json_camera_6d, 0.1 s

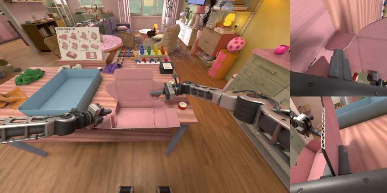R 42 -24 574, -99 11 8, -1 -63 78, 2. L -201 83 536, 40 -8 91, 47 -84 -28, 0. Base. Head 0 45. Camera 1318, 0 -71 -71
{"right": {"position": [0.042, -0.024, 0.574], "rotation": [-0.137, -0.768, -0.625, -0.009, -0.630, 0.777], "gripper": 0.002}, "left": {"position": [-0.201, 0.083, 0.536], "rotation": [-0.787, -0.540, 0.298, 0.467, -0.838, -0.284], "gripper": 0.000}, "base": [0.000, 0.000, 0.000], "head": [0.001, 0.787]}

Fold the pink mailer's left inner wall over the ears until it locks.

{"right": {"position": [0.040, -0.012, 0.580], "rotation": [-0.144, -0.779, -0.611, -0.013, -0.616, 0.788], "gripper": 0.000}, "left": {"position": [-0.231, 0.127, 0.529], "rotation": [-0.876, -0.452, 0.168, 0.396, -0.872, -0.287], "gripper": 0.000}, "base": [0.000, 0.000, 0.000], "head": [0.002, 0.787]}
